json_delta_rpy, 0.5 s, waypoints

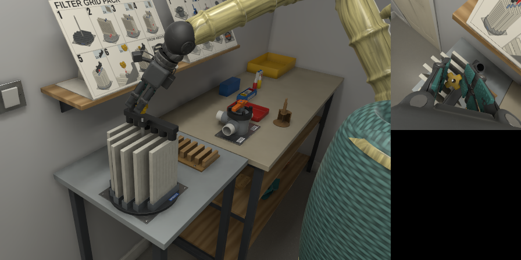R 661 294 344, 39 36 -85, 67 -74 0, 34. Camera -89 699 734, 66 -56 -49, -62 -78 6

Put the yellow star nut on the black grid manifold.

{"arm": {"position": {"x": -0.1, "y": -0.9, "z": -8.8}, "rotation": {"roll": 0.2, "pitch": -0.2, "yaw": 0.0}, "grip": 0.27}}
